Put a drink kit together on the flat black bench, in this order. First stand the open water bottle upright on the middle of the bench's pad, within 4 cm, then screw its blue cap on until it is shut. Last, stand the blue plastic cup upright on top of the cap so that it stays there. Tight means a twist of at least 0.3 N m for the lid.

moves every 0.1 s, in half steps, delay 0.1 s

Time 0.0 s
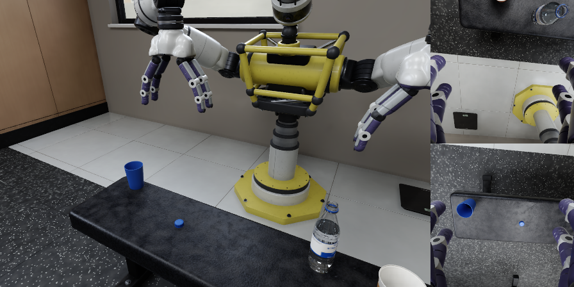C525 R463570482500600500591500459202t529383735i529616735m471616735r471384735e422504592 L620575397500600500409500541202t529617735i529383735m471383735r471617735e720510455

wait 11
Le502518492
Le501528486
Le499528485
Rt500507500i500493500m500493500r500507500 L496502501t500493500i500507500m500507500r500493500
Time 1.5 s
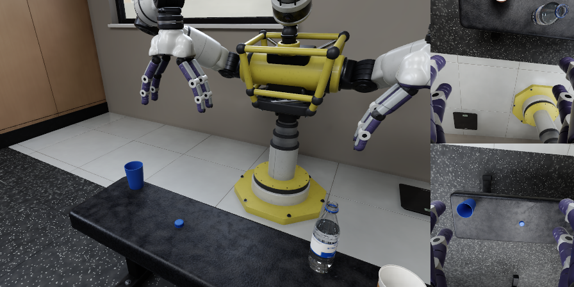C525 R463570482500600500591500459202t529383735i529616735m471616735r471384735e422504592 L620575397500600500409500541202t529617735i529383735m471383735r471617735e720513454

R500500500498498500500t500512500i500488500m500488500r500512500 L483506504t500488500i500512500m500512500r500488500
R500500502494496499500t500511500i500489500m500489500r500511500 L463510508500498500500t500489500i500511500m500511500r500489500
R500500502490494498500t500508499i500489499m500489499r500511499 L440516513t500492500i500511500m500511500r500489500e458486488
R500500502488492497500t500506500i500489500m500489500r500511500 L424522518500498500500t500494500i500511500m500511500r500489500e444484485
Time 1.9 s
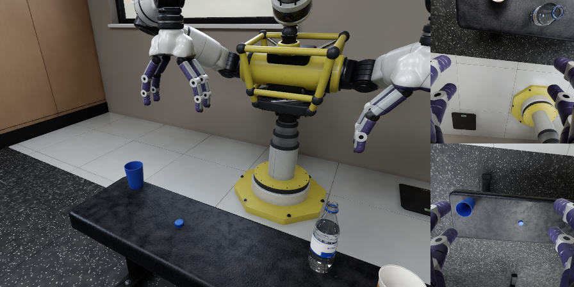C525 R463570482500600498592499461184t529395735i529605735m471605735r471395735e421504593 L616576398500600500408500540185t529605735i529395735m471395735r471605735e718515452

R500500502486490497500t500505500i500489500m500489500r500511500 L414524520500496500500t500495500i500511500m500511500r500489500e436486484
R499502504484490496500t500506500i500488500m500488500r500512500 L412524519t500494500i500511500m500511500r500489500e436488486
R499500504480488496500t500507500i500489500m500489500r500511500 L407524520500498502500t500493500i500511500m500511500r500489500
R499500506477484495500t500508500i500489500m500489500r500511500 L409526523500496502500t500492500i500511500m500511500r500489500
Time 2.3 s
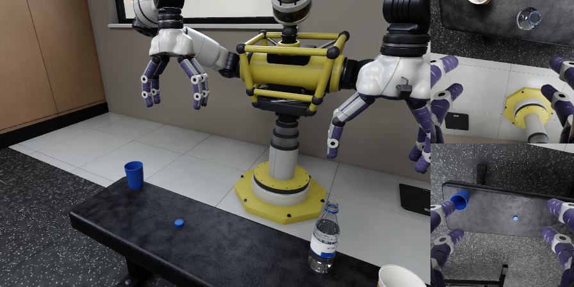C525 R463570482502599488594494468162t529403735i529591735m471591735r471409735e416506599 L597581401501600500408501538163t529597735i529408735m471408735r471592735e704511449

R497500503475484494500t500509500i500488500m500488500r500512500 L409526523t500492500i500511500m500511500r500489500
R499500506475484494500t500509500i500488500m500488500r500512500 L407524522500498502500t500491500i500511500m500511500r500489500e432498491
R497502503475482494500t500509500i500488500m500488500r500512500 L409526521499498504500t500491500i500511500m500511500r500489500e430500490
R497504505475482494500t500510500i500488500m500488500r500512500 L409526521499496504500t500491500i500512500m500512500r500488500e431514487
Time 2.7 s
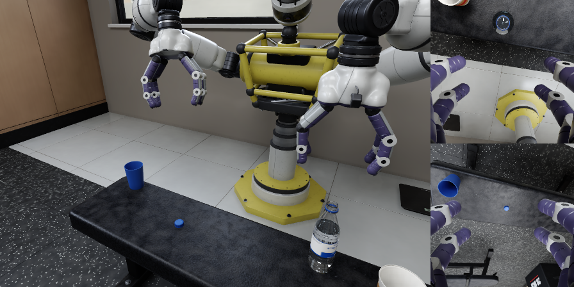C525 R463570482506596472597488481136t529414735i529576735m471576735r471424735e408512611 L577587406501600500407501535138t529586735i529422735m471422735r471578735e687510445

R497502505475482494500t500510500i500495500m500495500r500505500 L407526520t500491500i500512500m500512500r500488500
R499502504475484492500t500510500i500495500m500495500r500505500 L409526521500498502500t500490500i500512500m500512500r500488500
R499502504475484492500t500510500i500496500m500496500r500504500 L409526521500496502500t500490500i500512500m500512500r500488500
R497504505475482494500t500510500 L407526520t500490500i500512500m500512500r500488500
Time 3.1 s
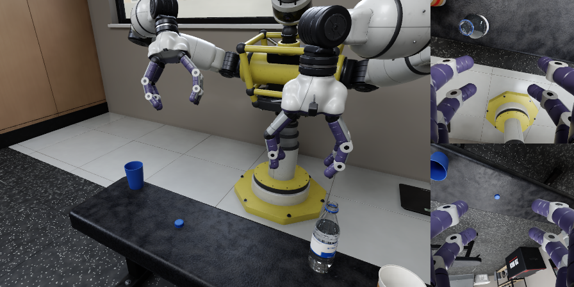C525 R463570482514589456599483497114t529427735i529566735m471566735r471434735e401520624 L557593411501600501406501533111t529574735i529437735m471437735r471563735e669513443

R495504503475482494500t500504499i500491499m500491499r500509499 L409524521497498503500t500489500i500512497m500512497r500488497e426502508
R495504503475482492500t500503500i500499500m500499500r500501500 L409524521497496503500t500488500i500512489m500512489r500488489
R497504503475482492500t500502500 L409524521t500488500i500511484m500511484r500489484
R497504503475482494500 L409526521497498503500t500488497i500511480m500511480r500489480
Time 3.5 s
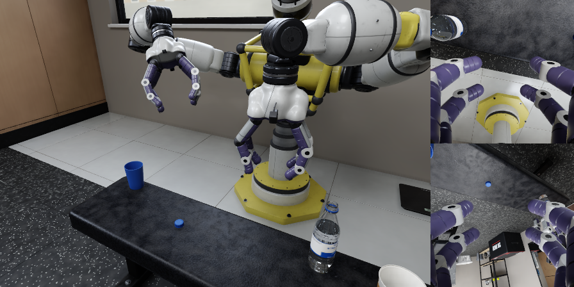C525 R463570482523579443597481514098t529435734i529559734m471559734r471441734e396530635 L537599415501600501405501530081t529560735i529453730m471453730r471547730e649515445

R497504503473482494500i500502500m500502500r500498500 L409526521497496503500t500487488i500504490m500504490r500496490
R497504503473482492500 L409524521t500489484i500503493m500503493r500497493
R498504502475484492500 L410526519498498502500t500489481e416518526
R498504502475484492500 L410526519497496503500t500492494i500503497m500503497r500497497e418518529
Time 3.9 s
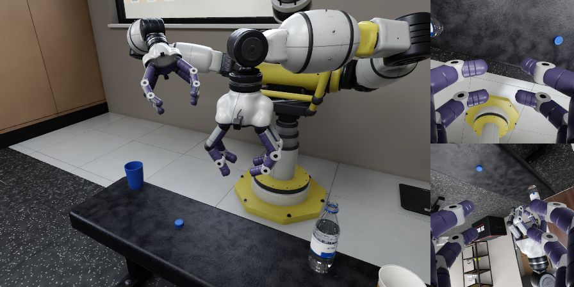C525 R463570483534566433594483531100t529437734i529562735m471562735r471438735e393541646 L516604420501600501404501528054t529542723i529463713m471463713r471537713e629520448

R495504503475482494500 L409526521497496503500t500496503i500509496m500509496r500491496e419520533
R496504501475482494500 L410526519t500502502i500499500m500499500r500501500
R496504501475484494500 L412526519495498503500t500500494i500498501m500498501r500502501
R496506501475484494500 L410532519495496503500t500500492i500495502m500495502r500505502
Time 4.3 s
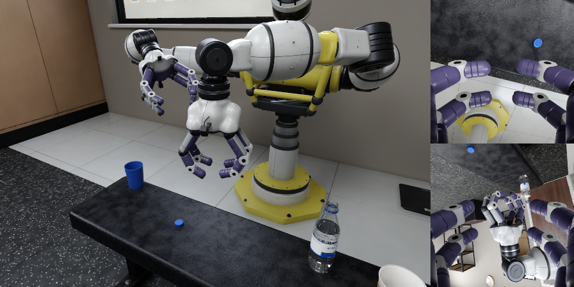C525 R463570483545552428588487546100t529437734i529563735m471563735r471437735e391551654 L496610425501600502403501525041t529536719i529469709m471469709r471531709e608525457

R496506501479486493500 L414540518495496503500
R496504499481488494500 L418548516496496501500t500500498
R498504500482488496500 L428558512496494501500
R496504499484490496500 L438570511495494503500
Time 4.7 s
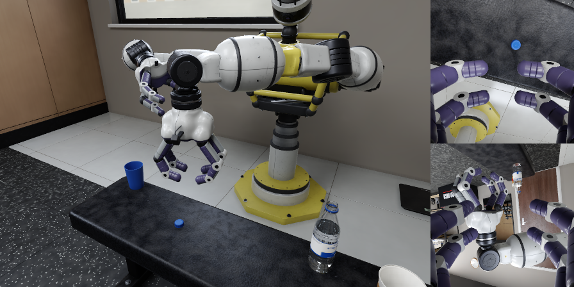C525 R463570483555539426582493557100t529437734i529563735m471563735r471437735e391560658 L477618429501600502402501522046t529536711i529464711m471464711r471536711e586537469

R498504498487492495500 L462582504493496503500
R500502500489492495500 L482582500493496503500
R500502500490494498500 L493574496495496503500
R500500500492496498500 L499560496497496503500
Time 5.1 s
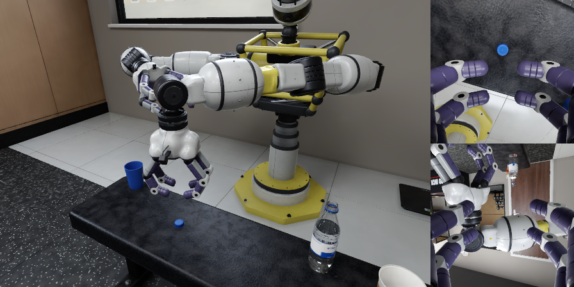C525 R463570483561530427577498564100t529437734i529563735m471563735r471437735e391566658 L468635431501600501402501518046t529536711i529464711m471464711r471536711e575550478

R500502500495498497500 L501538496
R500500500497498497500 L501526496
R498502500498498500500
L500504500500500500500
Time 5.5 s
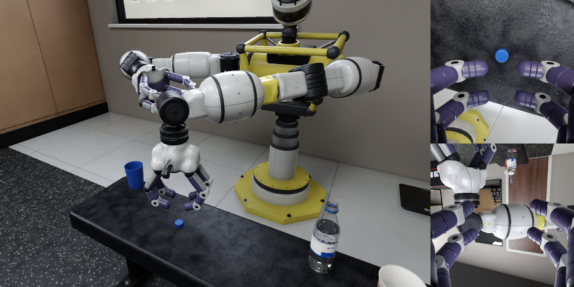C525 R463570483563526427576500566100t529437734i529563735m471563735r471437735e391568659 L468645431500600500401500516046t529536711i529464711m471464711r471536711e577554476

hold
hold
hold
R502500500 L500500500
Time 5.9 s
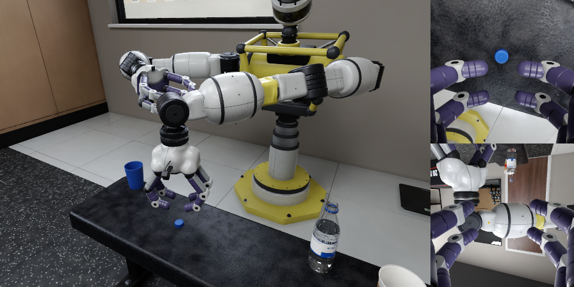C525 R463570483564526427575500566100t529437734i529563735m471563735r471437735e391569659 L468646431500600500401500516046t529536711i529464711m471464711r471536711e577555476

L500510500
L502524500
L502540502
L502548502
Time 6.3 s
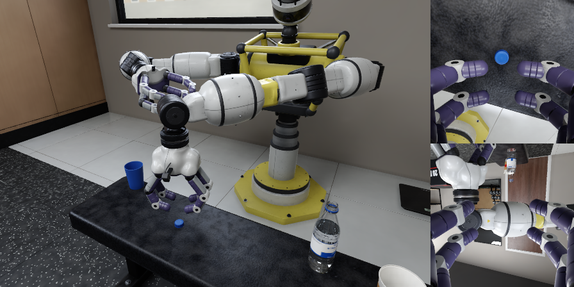C525 R463570483564526427575500566100t529437734i529563735m471563735r471437735e391569659 L468648431500600500401500516046t529536711i529464711m471464711r471536711e577556475

L502550502
L500544500
L500532498
L500524500
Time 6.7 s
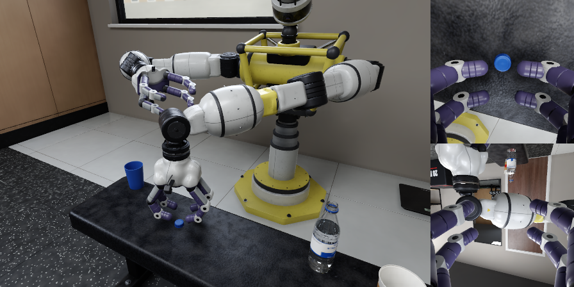C525 R463570483564526427575500566100t529437734i529563735m471563735r471437735e391569659 L468659431500600500401500516046t529536711i529464711m471464711r471536711e577561475

L500518500
L500512500
hold
L500508498
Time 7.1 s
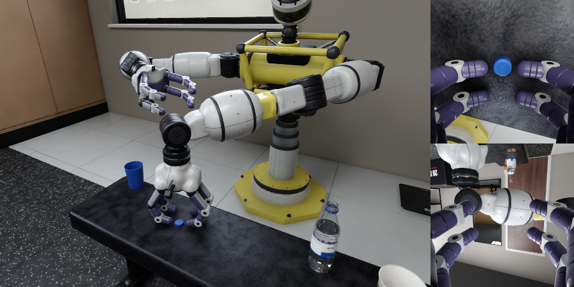C525 R463570483564526427575500566100t529437734i529563735m471563735r471437735e391569659 L468662431500600500401500516046t529536710i529464710m471464710r471536710e577563475

hold
hold
L500504500t500488500i500511500m500511500r500489500
L500502500
L500500500t500490500i500512500m500511500r500488500
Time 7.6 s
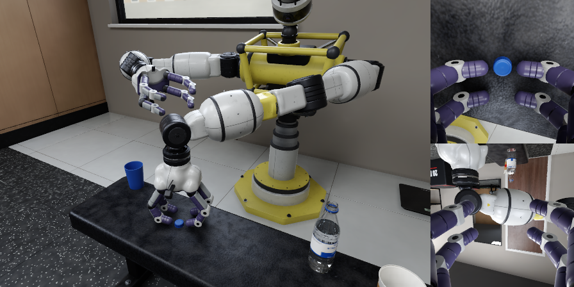C525 R463570483564526427575500566100t529437734i529563735m471563735r471437735e391569659 L468662431500600500401500516040t529533710i529467710m471467710r471533710e577563475

Lt500505500i500499500m500504500r500496500
Lm500504501r500496501
Lt500502499i500503499m500501500r500499500
Lt500496499i500508498m500505498r500495498
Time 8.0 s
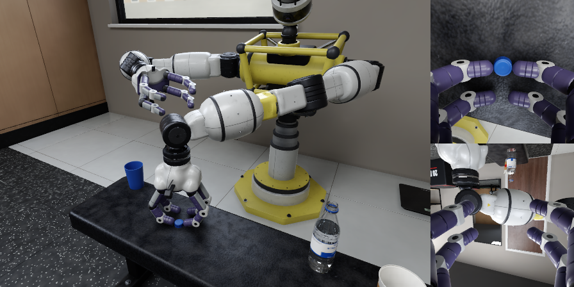C525 R463570483564526427575500566100t529437734i529563735m471563735r471437735e391569659 L468662431500600500401500516032t529530710i529472710m471477710r471523710e577563475

Lt500492498i500513496m500509496r500491496
Lt500492497i500511495m500509495r500490495
Lt500492497i500511496m500507497r500492497
Lt500491497i500512496m500504499
